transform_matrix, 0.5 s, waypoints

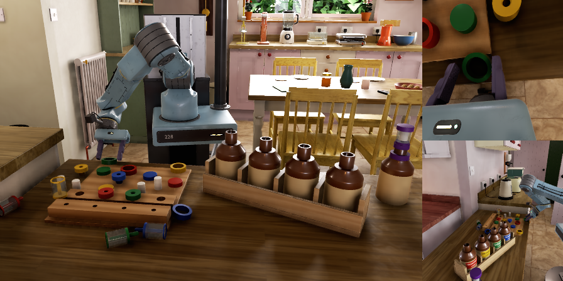R 380 -266 29, 71 -15 -69, -20 -98 1, 55. Base. Camera 1453 -63 464, -93 13 -35, 13 99 1
matrix: 0.675 -0.198 0.711 0.380 -0.129 -0.980 -0.150 -0.266 0.727 0.010 -0.687 0.029; gripper: 0.055
base: 0.000 0.000 0.000

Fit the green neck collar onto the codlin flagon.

matrix: 0.675 -0.198 0.711 0.379 -0.129 -0.980 -0.150 -0.264 0.727 0.010 -0.687 0.023; gripper: 0.043
